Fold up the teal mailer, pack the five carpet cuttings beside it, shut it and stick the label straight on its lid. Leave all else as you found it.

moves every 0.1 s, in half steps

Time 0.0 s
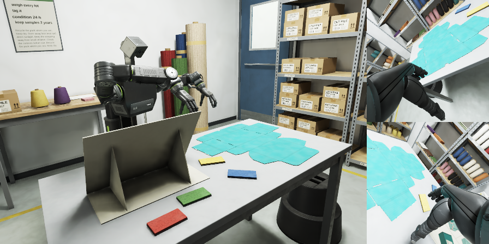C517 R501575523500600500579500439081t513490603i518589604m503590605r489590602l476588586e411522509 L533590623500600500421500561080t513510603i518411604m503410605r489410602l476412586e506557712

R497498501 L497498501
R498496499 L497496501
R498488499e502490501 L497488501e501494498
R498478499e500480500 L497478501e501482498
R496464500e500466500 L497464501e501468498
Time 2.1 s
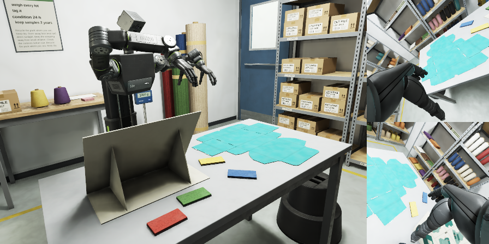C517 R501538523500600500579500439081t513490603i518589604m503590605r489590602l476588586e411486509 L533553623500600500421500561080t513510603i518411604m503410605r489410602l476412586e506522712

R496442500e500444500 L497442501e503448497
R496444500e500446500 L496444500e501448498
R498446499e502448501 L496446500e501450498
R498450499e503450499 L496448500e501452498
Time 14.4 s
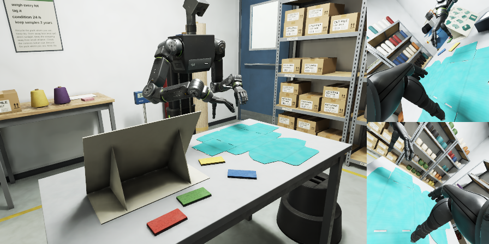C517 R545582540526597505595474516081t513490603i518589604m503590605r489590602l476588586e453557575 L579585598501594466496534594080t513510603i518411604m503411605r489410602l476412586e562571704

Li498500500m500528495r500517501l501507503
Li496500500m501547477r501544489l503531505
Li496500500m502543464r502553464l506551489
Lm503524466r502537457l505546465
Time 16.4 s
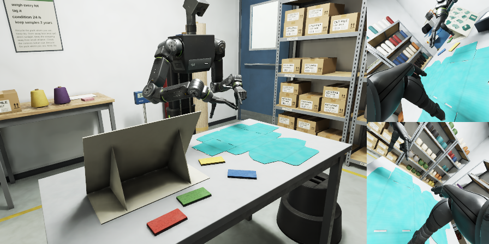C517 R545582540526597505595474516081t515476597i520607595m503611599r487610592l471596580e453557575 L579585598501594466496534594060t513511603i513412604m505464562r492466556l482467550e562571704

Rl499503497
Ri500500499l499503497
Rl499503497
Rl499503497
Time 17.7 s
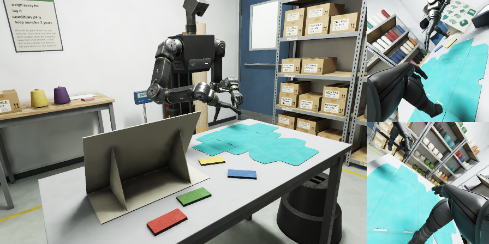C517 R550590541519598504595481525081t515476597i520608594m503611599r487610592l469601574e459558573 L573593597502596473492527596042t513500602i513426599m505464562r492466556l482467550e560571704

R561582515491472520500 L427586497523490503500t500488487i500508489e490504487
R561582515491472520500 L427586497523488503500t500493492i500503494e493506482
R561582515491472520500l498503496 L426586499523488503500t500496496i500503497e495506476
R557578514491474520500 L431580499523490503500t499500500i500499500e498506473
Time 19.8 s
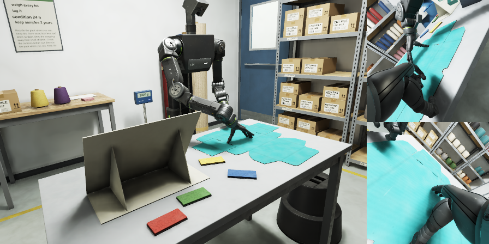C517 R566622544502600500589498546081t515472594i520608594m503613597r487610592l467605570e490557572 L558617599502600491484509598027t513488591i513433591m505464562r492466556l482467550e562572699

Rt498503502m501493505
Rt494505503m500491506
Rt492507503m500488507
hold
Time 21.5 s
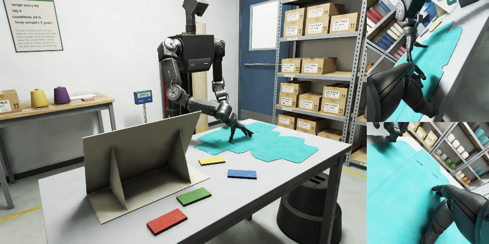C517 R567623552503600500589497545081t497474592i520608594m499615596r487610592l467605570e486561576 L559617605501600491484509598027t513488591i513433591m505464562r492466556l482467550e563571706

R511518570t492506501m509491505 L510502548
R510516569t494506501m509487507 L509502545
R508516569t498505503m509487507 L508502547
R507516570 L508502547
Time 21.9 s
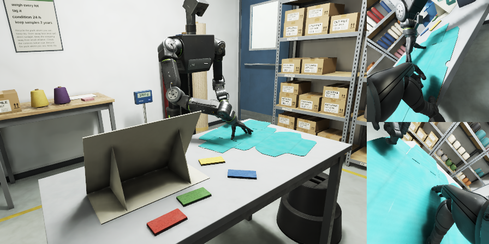C517 R570623562504600500589497545081t487477590i521609593m505616595r487610592l467605570e484564580 L561618612501600491484509598027t513488591i513433591m505464562r492466556l482467550e565568713

R507514570 L510502548
R506516568 L509502545
R504516547 L507502534
hold
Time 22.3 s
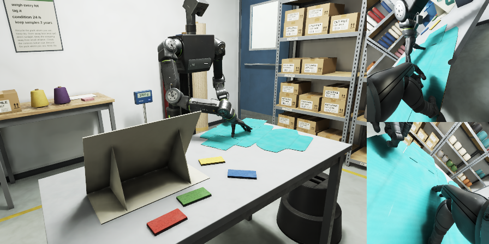C517 R571623571503600500589497545081t484480591i521609593m508616595r487610592l467605570e483566584 L562618619501600491484509598027t513488591i513433591m505464562r492466556l482467550e566565719

hold
R497516507
Rt507499502m493493506
Rt508499503i499501499m490494505
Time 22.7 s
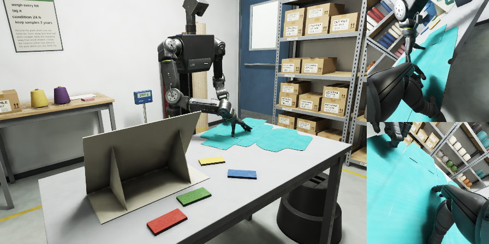C517 R572623572504600500589497546081t484479590i520609593m507615596r487610592l467605570e483566584 L563618620501600491484509598027t513488591i513433591m505464562r492466556l482467550e566564720

Rt510499504i499502498
Rt509501505m491491506
Ri501500500m493489507
Rt510501505
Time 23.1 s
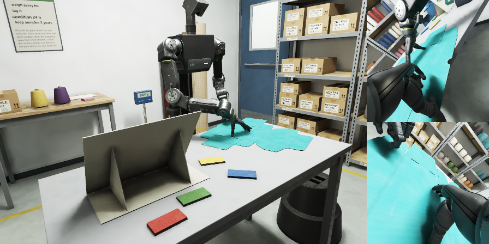C517 R571623572504600500588497547081t485479590i520610592m501616596r487610592l467605570e483566584 L562618620501600491484509598027t513488591i513433591m505464562r492466556l482467550e566564720

hold
L503502499
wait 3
R498516504499510506500 L503500503
R499516506500518504500 L506500507
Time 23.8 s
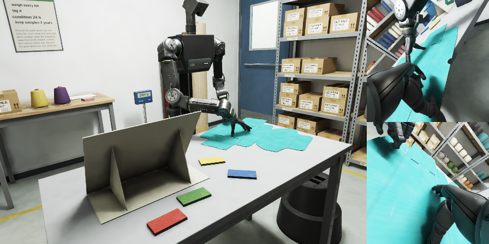C517 R571623572504600500588496546081t486478591i521609593m501616597r487610592l467605570e483566584 L563618620501600491484509598027t513488591i513433591m505464562r492466556l482467550e567564720

R499516508502522505500 L508500508
R499516508501524507500 L509500508
R499516508501526507500 L509500508
R499516506501526507500 L509500510
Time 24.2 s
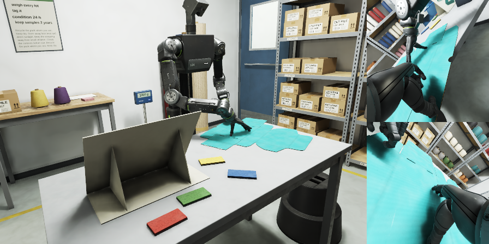C517 R571623574504600500593496537081t486479591i521609593m502615597r487610592l467605570e481567587 L564618622501600491484509598027t513488591i513433591m505464562r492466556l482467550e568563721

R499516506502526505500 L507502509
R500516504502524505500 L507502509
R501518498500510504500
R502518490500492504500
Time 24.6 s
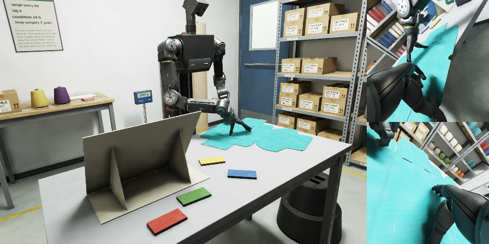C517 R572623574504600500595496530081t486479591i521609593m501615597r487610592l467605570e480568589 L565618623501600491484509598027t513488591i513433591m505464562r492466556l482467550e568562723

R503518482501480507500
R505520478501474507500
R503520482502480505500
Rt497502501i500499501 L504502495502500501500
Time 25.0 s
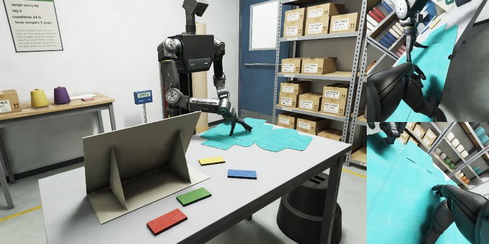C517 R572622573503600499591497541081t498475594i521609593m499614598r487610592l467605570e483566585 L565618624501600491484509598027t513488591i513433591m505464562r492466556l482467550e568562723

R500522489t492504500
Rt488505499
Rt488506498
Rt490507499 L502500496
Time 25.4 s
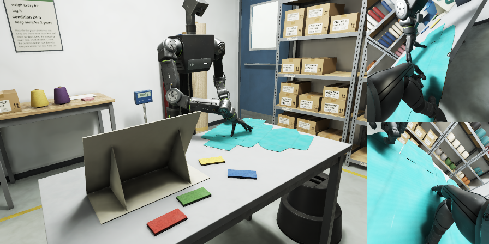C517 R573623572504600499591497542081t488477591i521609593m497616596r486610592l467605570e484566585 L565618623501600491484509598027t513488591i513433591m505464562r492466556l482467550e569562723

Le506500501
Le534496497
Le565492491
Le588488483
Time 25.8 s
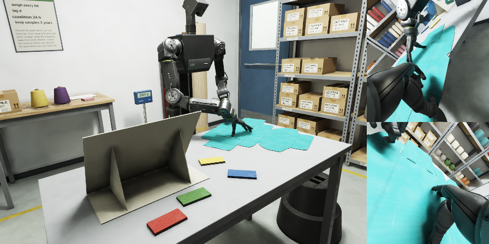C517 R573623572505600500591496542081t485478589i521609593m497616596r486610592l467605570e483566585 L565618623501600491484509598027t513488591i513433591m505464562r492466556l482467550e573562722

Le594484477
L494504493492494499500e554492486
L484506487481486494500e488502502
L473506482469480491500
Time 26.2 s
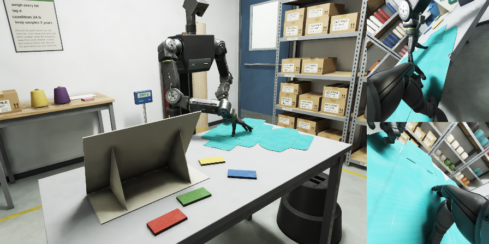C517 R573623572505600500591496542081t485478589i521609593m497616596r486610592l467605570e483566585 L564618622504599486479515597027t513488591i513433591m505464562r492466556l482467550e582561720

L466506479463478489500
L464506478462478488500
L464508476460476487500
L467512480461476485500e334500501
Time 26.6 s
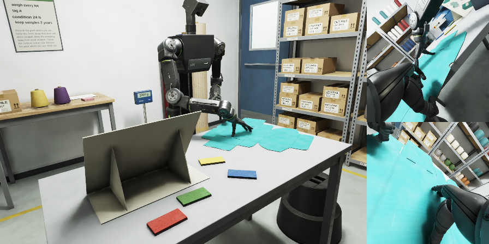C517 R573623572505600500591496542081t485478589i521609593m497616596r486610592l467605570e483566585 L558619618513593466469537588027t513488591i513433591m505464562r492466556l482467550e563563723

L468520482464478487500e366498488
L480526481470486489500e436508477
L499528478475492492500e499516471
L517510475483498493500e518516477
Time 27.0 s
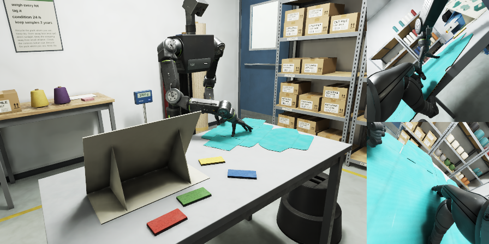C517 R573623572505600500591496542081t485478589i521609593m497616596r486610592l467605570e484566585 L556622615522585452465552578027t513488591i513433591m505464562r492466556l482467550e548564720

L525484476493500497500
L529456478502500501500
L532434477509500504500e472492505
L538424473511498505500e496498500
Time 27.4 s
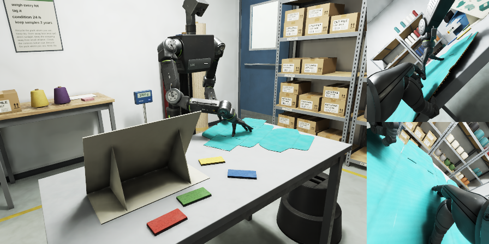C517 R573623572504600500591496542081t483478588i520609593m495616596r486610592l467605570e484566585 L560616611521586453465552578028t514489591i513433591m505464562r492466556l482467550e547564720

L544424464513500505500t500499499e536510492
Rt501501503m500489507 L551434457513500505500t499498499e573520477
Rt502501503i501500500m499489507 L558446451514502508500e594526464
Rt503502503i501502498 L566464448516502509500e604526451
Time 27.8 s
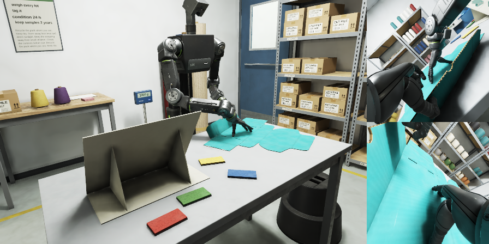C517 R573623572504600499591497542081t483479590i520610593m494617595r485610592l467605570e484566585 L568606605519589459462545581029t514490591i513433591m505464562r492466556l482467550e555566717

Rt503501502i502503497m498488507 L575480447519502510500t498497498
Rt504502503m498488507 L578498455522502509500t498496498
Rt503502503i500499501m498488507 L579514466524502510500
L563518479520502509500
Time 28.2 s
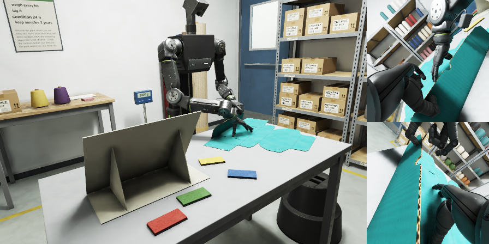C517 R573623571504600499591497542081t484479590i521611591m492617595r484610592l467605570e484566585 L579606599514594469461534586026t514487590i513433591m505464562r492466556l482467550e570569708

L541516489
hold
hold
hold
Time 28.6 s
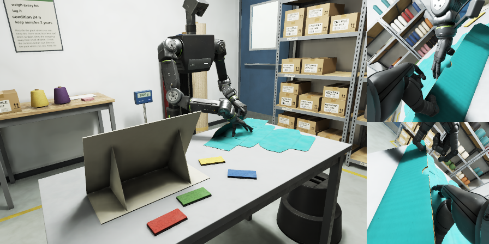C517 R573623572504600499591497542081t483479590i521611592m492617595r484610592l467605570e484566585 L582607598512595473461530587026t514487590i513433591m505464562r492466556l482467550e575569705

Lt498500500
L504502500t497500500
L486494512493500495500
L464482528482500490500t497500500
R494512499 L439486546479500489500
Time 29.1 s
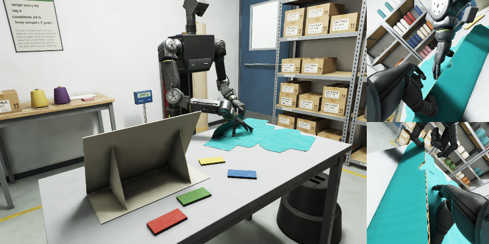C517 R573623572504600499591497542081t483479590i521610592m492617595r484610592l467605570e484566585 L580605600514594468462535585026t513487590i513433591m505464562r492466556l482467550e573569708

R494508499 L424502557t499501500
R496494494502494505500 L431514551t499501500
R501480487502486505500 L453516534t500501500
R506476476502474505500t501500501i499498501m499488507 L475510518
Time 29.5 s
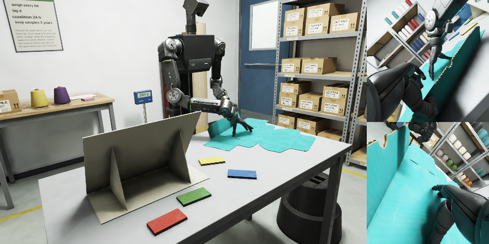C517 R573622571502600500589498546081t486480592i521610592m493613598r484609593l467605570e484566583 L570607608517591463463540584027t512488590i513433591m505464562r492466556l482467550e560566717

R511480468501462503500t499500500m497490505 Lt501500500
R515490465501460503500t499499499m496493503
R515500470500462500500e556460461
R511514479500472500500e547468470
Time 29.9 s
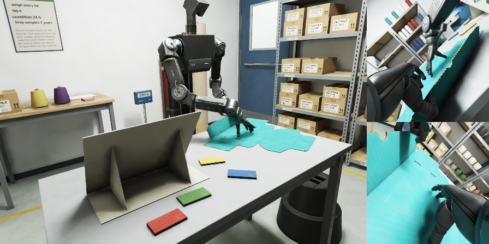C517 R575621565501600501577498563081t485481592i520608593m492605602r484610592l467605570e492561578 L569607608517592463463540584027t513488590i513433591m505464562r492466556l482467550e559566718

R505526487t500498499e535478484
R501530494
hold
hold
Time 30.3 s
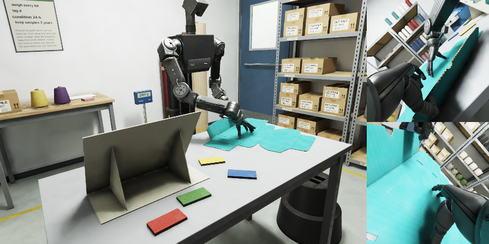C517 R575622564505600502574495567081t485481592i520608593m492609600r484613590l467605570e495558575 L569607608517591463463541584027t513488590i513433591m505464562r492466556l482467550e559566718

R501520503t500497498
Rt501496498
hold
hold
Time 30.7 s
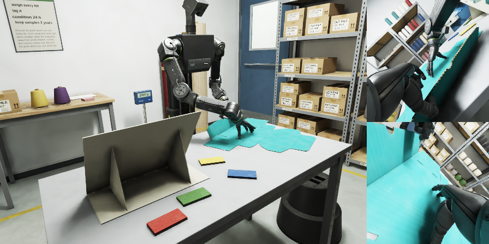C517 R576622564506600502574494567081t485479591i520608593m492610599r484613590l467605570e495558575 L569607608517591463463541584027t513488590i513433591m505464562r492466556l482467550e559566718

L518494488
Rt502499500 L541484474e549510477
L561484459503500503500t501500500
L574490449507500505500
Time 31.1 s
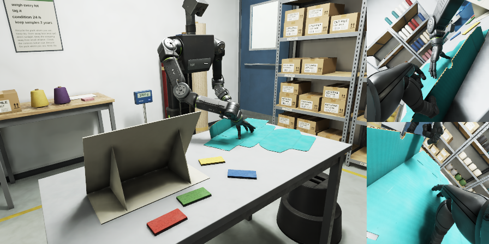C517 R576622564506600502574494567081t485478590i520608593m491610599r483613590l467605570e495558575 L575605604516592464462540584028t514488590i513433591m505464562r492466556l482467550e564567715

L573504446514500508500
L570518447520502509500
L562528452522502509500
Rt495504500 L550534460520500509500
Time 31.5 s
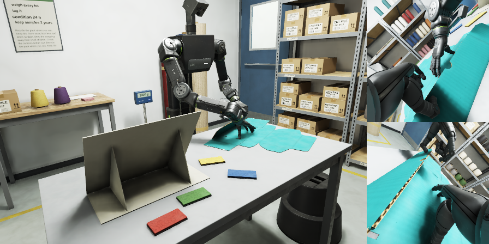C517 R576622564505600502574495567081t486478590i520608593m491611599r483613590l467605570e495558576 L585608596512596473461530587028t515489591i513433591m505464562r492466556l482467550e576569705

Rt493504499 L519514486507500503500
Rt491505498 L480486516491500496500t499498500
L448470545480500491500
Rt498502500 L427470560476500490500t499499500e421486584
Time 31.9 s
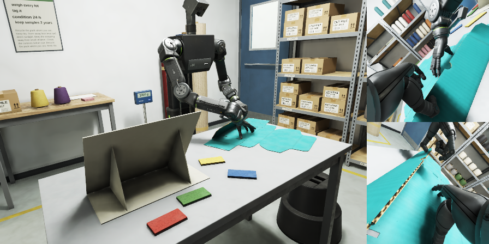C517 R576623564505600502574494567081t477483589i520608593m491612598r483613589l467605570e495558576 L582606598513594470462533586027t514488590i513433591m505464562r492466556l482467550e576569705

Rt504500502 L425488570483502493500t498499500e423478583
L434510574493504497500e442474575
L467524577508510501500e497466568
L505534585521516507500t500501500e562456559
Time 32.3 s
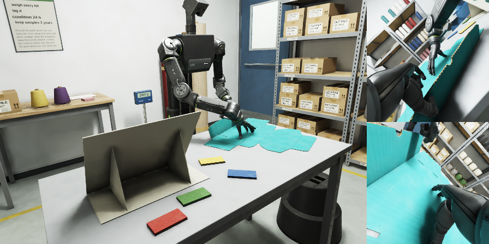C517 R576623564505600502574495567081t480482590i520608593m491612598r482613589l467605570e496558576 L573607610514593467465536586026t512487590i513433591m505464562r492466556l482467550e567565718

L539536588530520511500e613444550
L557536592536522513500
L564520569532520511500
L565500536525516508500
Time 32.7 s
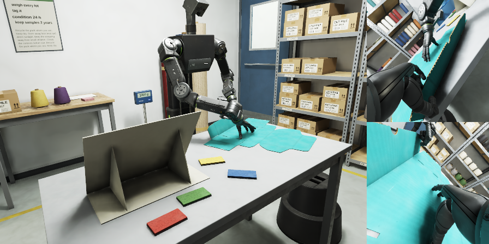C517 R576623564505600502574495567081t480482590i520608593m491612598r482613590l467605570e495558575 L581612623506598482473519595027t513488590i513433591m505464562r492466556l482467550e585556724

L568486499515510506500
L570482469
L568484447
L560490430
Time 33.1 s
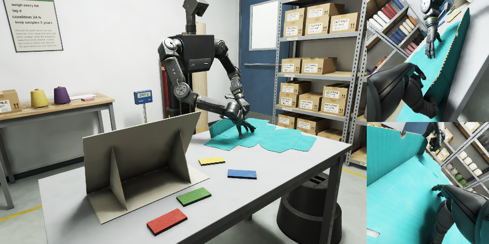C517 R576623564505600502574495567081t480482590i520608593m491612598r482613590l467605570e495558576 L592610619503599486476514596028t513489591i513433591m505464562r492466556l482467550e598552720

L542494418t500499500
L521496409
L495496409
L474498413t499499500
